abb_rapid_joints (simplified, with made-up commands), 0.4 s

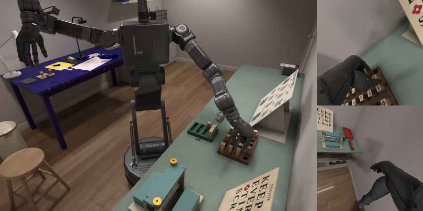R joints 10 107 15 101 102 -74 15, 395 -463 479, 0 0 -100, 100 0 0, 96, tips 15 -12 123, 21 106 124, 4 106 125, -13 107 122, -28 104 102. L joints 51 27 -42 57 14 -75 67, 630 365 84, 0 0 -100, -67 -74 0, 9, tips 15 -30 124, 15 -64 125, 7 -44 74, -10 -41 65, -21 -39 59. Torso joints 382. Base. Camera 1251 -74 722, -85 10 -52, 13 99 -3
T_ROB_R: MoveAbsJ [9.7,106.6,14.9,100.9,102.4,-74.2,15.2], v10, fine, tool0;
T_ROB_R: g_MoveTo 96.0;
T_ROB_R: Set_thumb [14.9,-12.0,123.1];
T_ROB_R: Set_index [21.1,105.6,124.2];
T_ROB_R: Set_middle [3.9,106.3,125.3];
T_ROB_R: Set_ring [-12.5,106.7,121.6];
T_ROB_R: Set_little [-28.2,104.4,102.2];
T_ROB_L: MoveAbsJ [51.1,27.2,-42.4,57.1,13.8,-74.6,67.4], v10, fine, tool0;
T_ROB_L: g_MoveTo 9.1;
T_ROB_L: Set_thumb [15.4,-29.8,124.3];
T_ROB_L: Set_index [15.1,-64.1,125.5];
T_ROB_L: Set_middle [6.7,-43.6,73.6];
T_ROB_L: Set_ring [-9.8,-40.6,65.4];
T_ROB_L: Set_little [-21.5,-39.4,59.2];
Set_torso [382.4];
Set_base [0.0,0.0,0.0];

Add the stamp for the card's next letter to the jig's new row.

T_ROB_L: MoveAbsJ [50.8,27.2,-42.5,57.5,13.6,-74.8,67.5], v10, fine, tool0;
T_ROB_L: g_MoveTo 8.8;
T_ROB_L: Set_thumb [15.5,-30.2,124.3];
T_ROB_L: Set_index [15.0,-63.9,125.4];
T_ROB_L: Set_middle [6.6,-43.6,73.8];
T_ROB_L: Set_ring [-9.8,-40.7,65.5];
T_ROB_L: Set_little [-21.3,-39.4,59.2];
